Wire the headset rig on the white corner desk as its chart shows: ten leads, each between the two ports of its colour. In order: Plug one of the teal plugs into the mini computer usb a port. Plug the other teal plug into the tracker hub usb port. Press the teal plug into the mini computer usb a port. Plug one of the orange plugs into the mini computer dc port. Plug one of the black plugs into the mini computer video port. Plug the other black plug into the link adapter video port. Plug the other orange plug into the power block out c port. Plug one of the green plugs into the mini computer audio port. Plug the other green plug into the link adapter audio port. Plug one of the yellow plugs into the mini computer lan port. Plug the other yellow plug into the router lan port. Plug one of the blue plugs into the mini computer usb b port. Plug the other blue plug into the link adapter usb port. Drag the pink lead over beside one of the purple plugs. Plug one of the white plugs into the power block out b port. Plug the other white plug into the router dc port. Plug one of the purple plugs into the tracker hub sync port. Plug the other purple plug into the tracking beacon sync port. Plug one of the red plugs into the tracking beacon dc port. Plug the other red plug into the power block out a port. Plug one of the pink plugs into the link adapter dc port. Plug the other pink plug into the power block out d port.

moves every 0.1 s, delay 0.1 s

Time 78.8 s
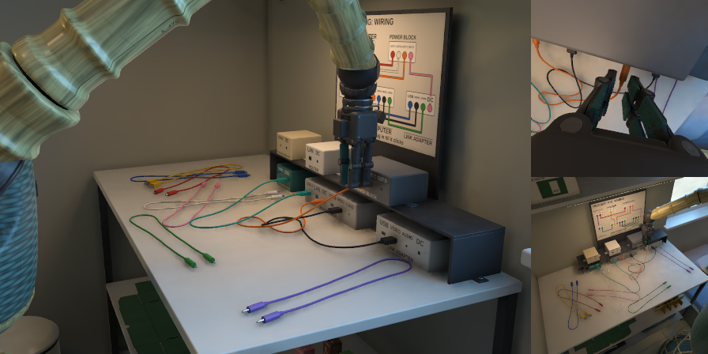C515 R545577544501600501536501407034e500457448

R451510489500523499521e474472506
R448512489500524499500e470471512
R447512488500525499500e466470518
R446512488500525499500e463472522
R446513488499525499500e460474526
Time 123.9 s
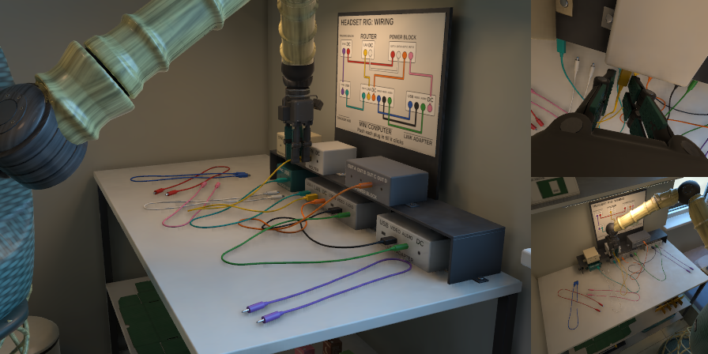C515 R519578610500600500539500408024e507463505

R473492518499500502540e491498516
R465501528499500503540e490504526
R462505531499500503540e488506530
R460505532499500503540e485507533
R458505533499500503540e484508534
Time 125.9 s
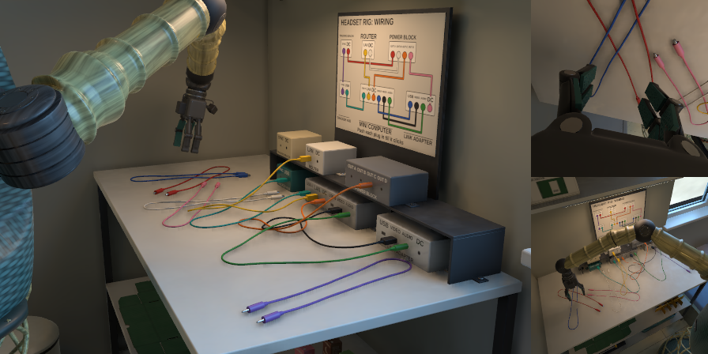C515 R435589675478597489541499409080e462492569

R487521510e494521512
R496516504
hold
hold
hold
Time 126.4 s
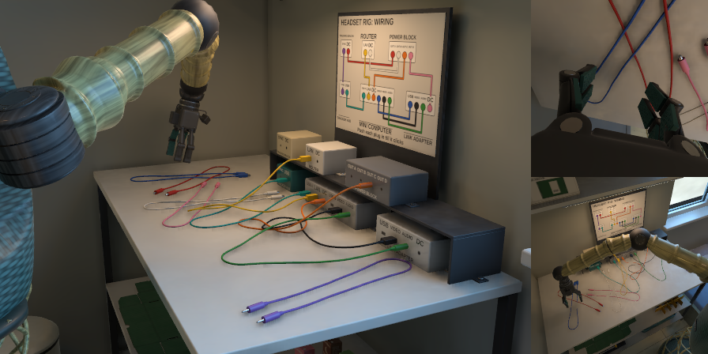C515 R431595678477597489541500409080e460498572

hold
hold
hold
R501500499
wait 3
R494504499501509498460
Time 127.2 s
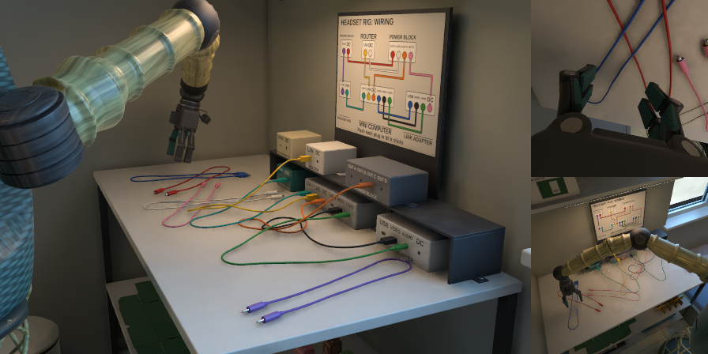C515 R432596677477597490541500409080e460498572

R489511497501517496460
R490520497501514496460
R495527499501507498460
R499527500500503499479
R500520499e502511503
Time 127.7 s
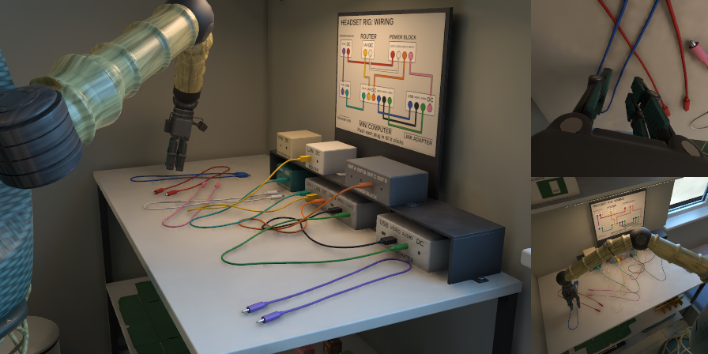C515 R428605677480598495523500403018e457497573

R499509499
hold
R500500500
R500500500
R500500500500500500482
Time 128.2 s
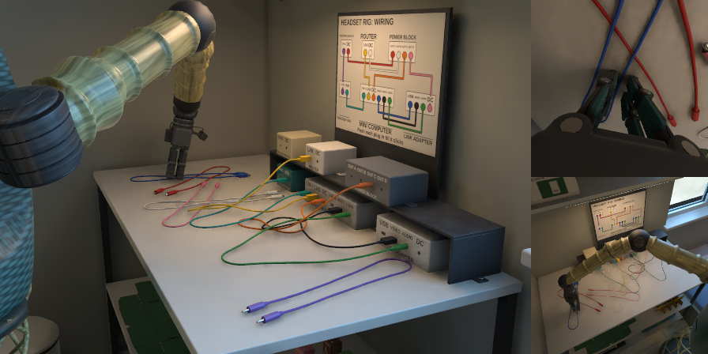C515 R428609677480598495522500402018e458499573

hold
hold
hold
R499499500
R493497497
R484495494
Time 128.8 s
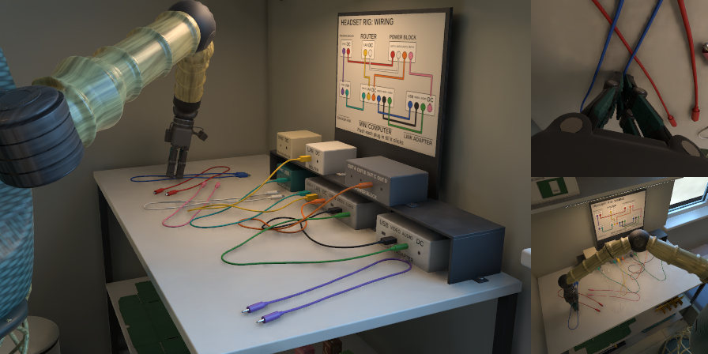C515 R428609676480598495522500402003e458499573

R473496490
R465499487
R460500486
R458499484
R458499482e486486499
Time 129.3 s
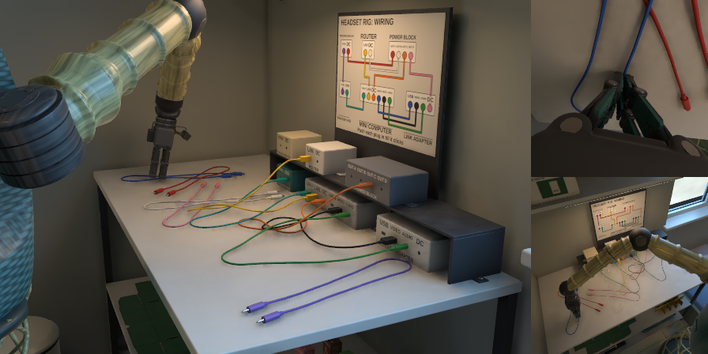C515 R411608670480598495522500402003e450490573

R458499481
R459500480
R459500479
R460500478
R464499479e485488497
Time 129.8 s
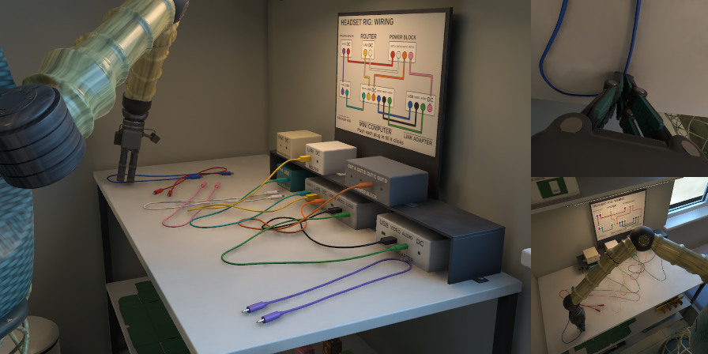C515 R389608659480598495522500402003e440482572

R470500482
R479500487
R488499493
hold
hold
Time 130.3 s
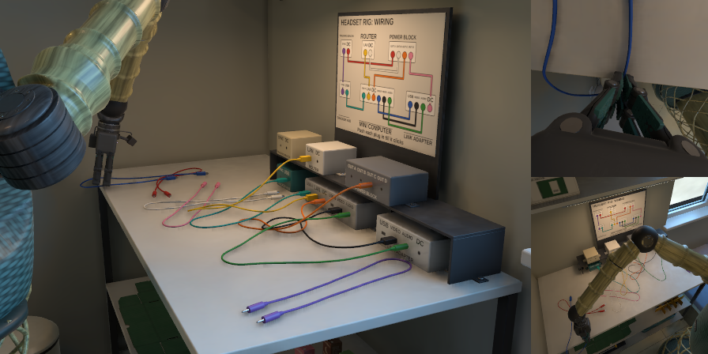C515 R377608652480598495522500403003e435479571

hold
hold
R502488502
R506475504
R509464505
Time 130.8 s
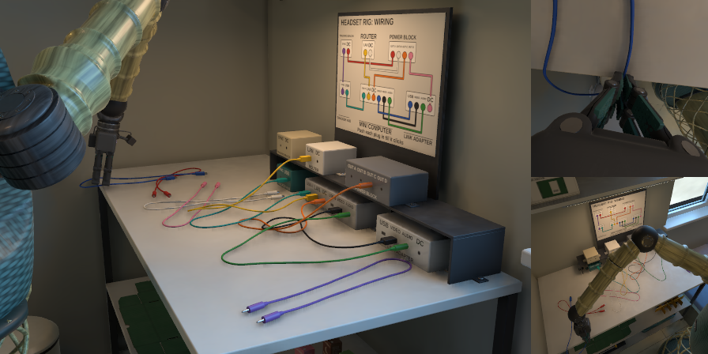C515 R378605652480598495522500403003e436476569

R511461506e510484489
R513460508e512486489
R516461510
R519463510
R521463512
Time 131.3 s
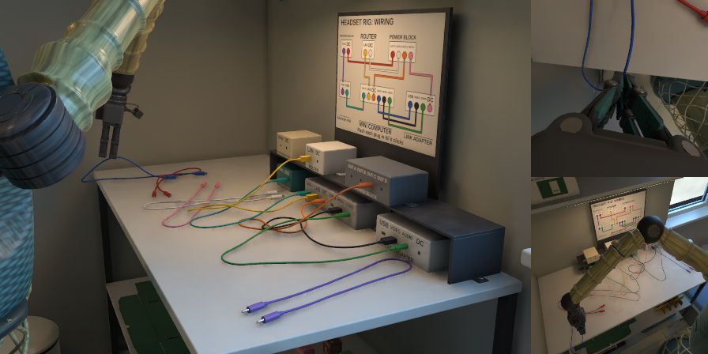C515 R385584656480598495522500403003e441468563

R523466513
R525468513e513498494
R527469514
R529470514
R530472514
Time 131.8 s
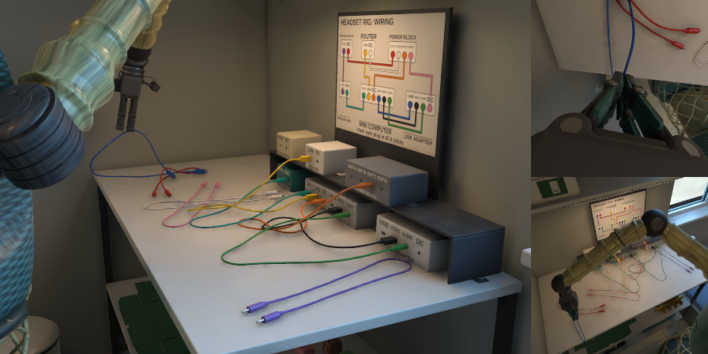C515 R398566664480598495522500403003e447467560

R529472514
R526470510
R522468506
R514471502e506495494
R508478500
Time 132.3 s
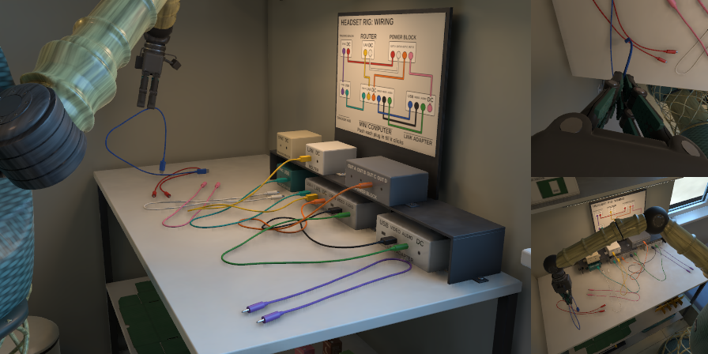C515 R412550669480598495522500402003e451465558

R504489500500500500500
R501496500
hold
hold
hold
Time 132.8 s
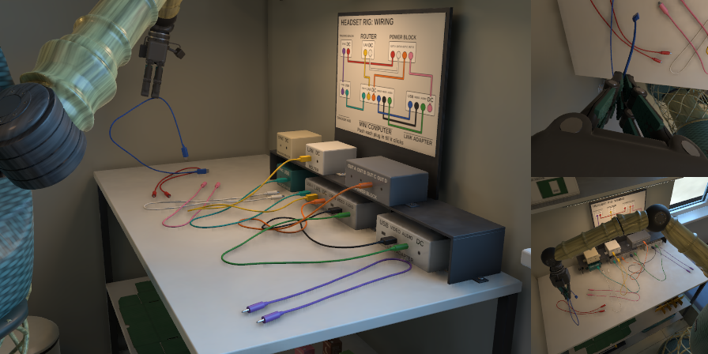C515 R414545669480598495522500403003e451464557

hold
R499501500
hold
R499500500
hold
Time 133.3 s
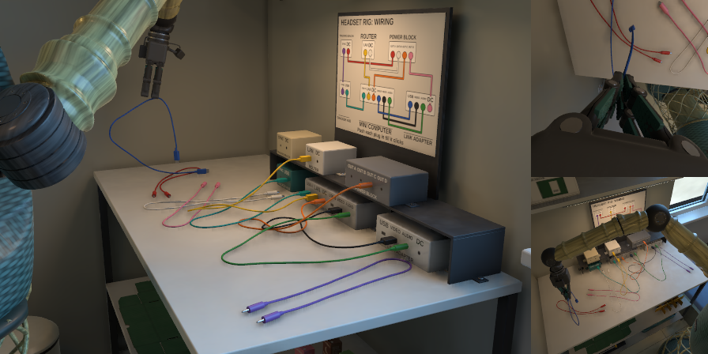C515 R414546669480598495522500403003e451464557

hold
hold
hold
hold
hold
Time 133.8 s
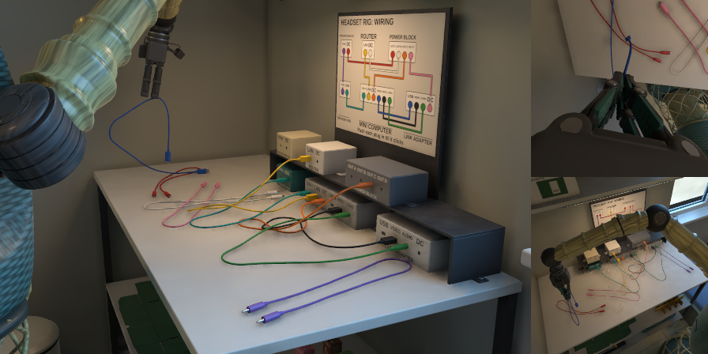C515 R414546669480598495522500403003e451464557

hold
hold
hold
hold
hold
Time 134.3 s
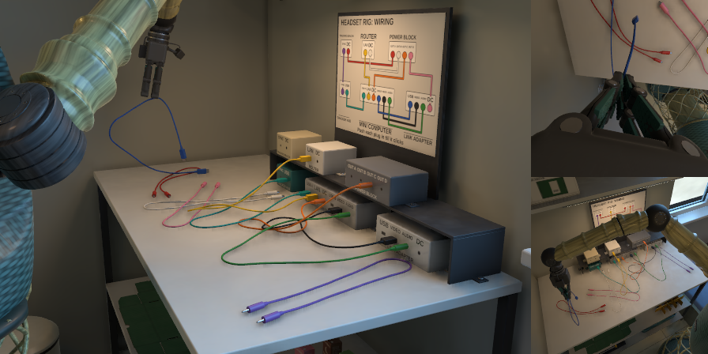C515 R414546669480598495522500403003e451464557

hold
hold
hold
hold
hold
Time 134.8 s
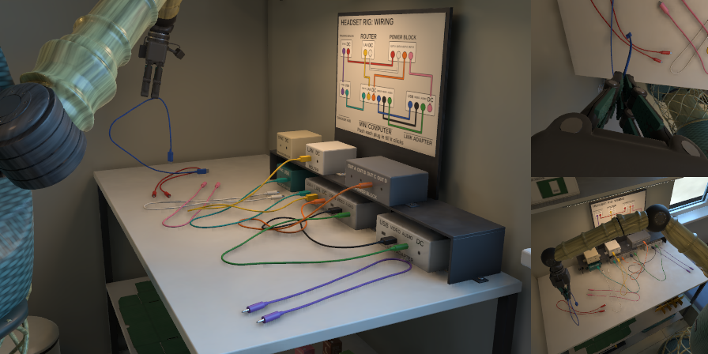C515 R414546669480598495522500403003e451464557

hold
hold
hold
hold
hold
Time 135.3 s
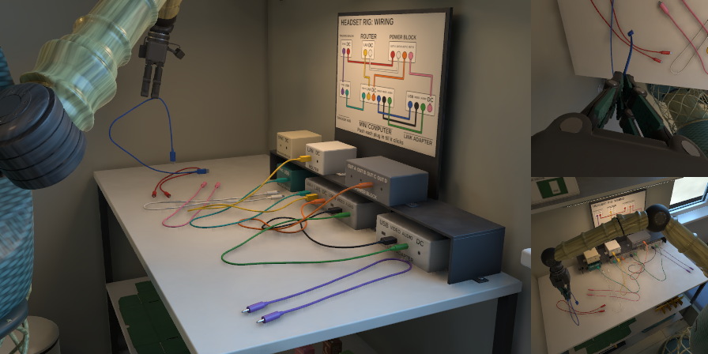C515 R414546669480598495522500403003e451464557

hold
hold
hold
hold
hold
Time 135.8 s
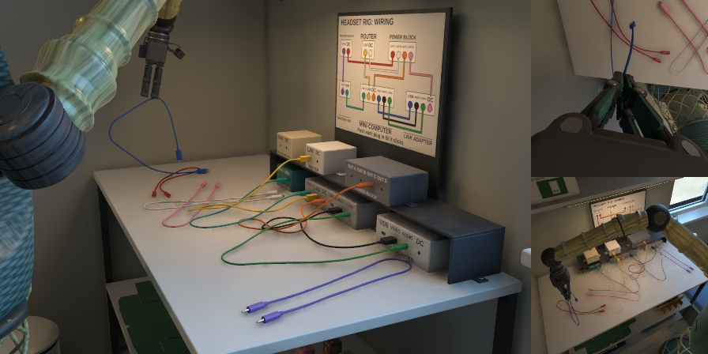C515 R414546669480598495522500403003e451464557

hold
hold
hold
hold
hold
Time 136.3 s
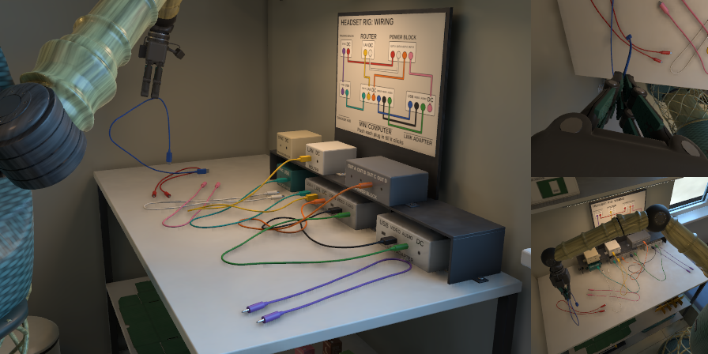C515 R414546669480598495522500403003e451464557

hold
hold
hold
hold
hold
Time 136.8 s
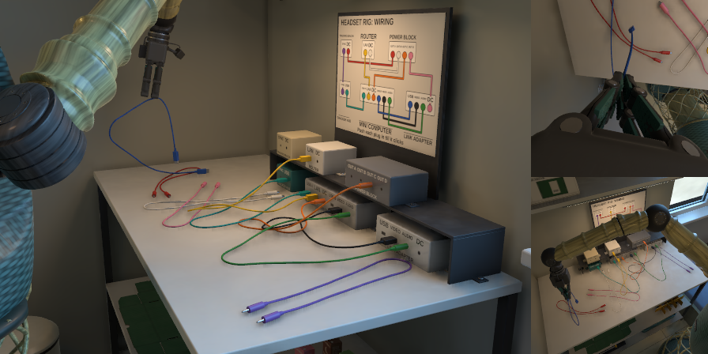C515 R414546669480598495522500403003e451464557

hold
hold
hold
R512500502500498500500
R526501504500497500500
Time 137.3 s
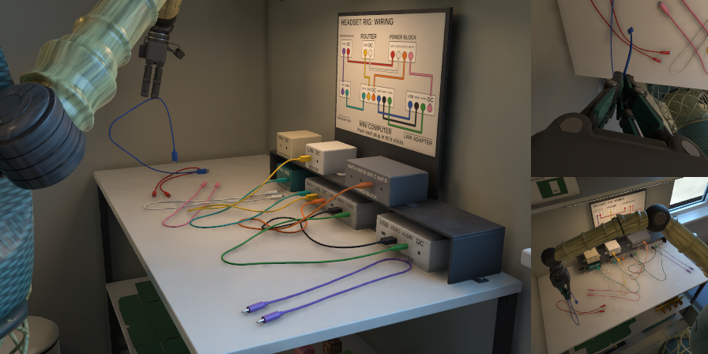C515 R414546669480598495523500403003e452465557

R538502506500496500500
R542502507500495500500
R543502507500495500500
R542504507500495500500e516518504
R539507507500496499500e514519505
